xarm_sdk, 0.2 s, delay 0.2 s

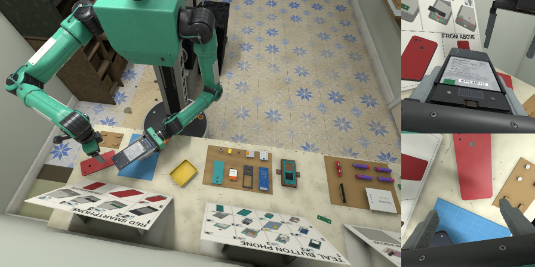R 589 -131 954, 4 -5 -100, -82 -58 -1, 90. L 559 17 922, 74 -68 0, -68 -74 0, 75. Base. Camera 877 368 1751, -48 -8 -88, -14 99 -2
right.set_servo_cartesian([588.5, -131.4, 954.0, -179.6, -3.6, -54.7])
right.set_gripper_position(696)
left.set_servo_cartesian([559.0, 17.3, 922.0, -165.6, -89.9, -57.0])
left.set_gripper_position(578)
base.move(0.0, 0.0, 0.0)

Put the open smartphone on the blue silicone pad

right.set_servo_cartesian([583.0, -35.4, 978.4, -180.2, -14.1, -45.7])
left.set_servo_cartesian([559.1, 18.1, 922.3, 58.0, -90.0, 79.3])
left.set_gripper_position(464)
base.move(0.0, -0.1, 0.0)
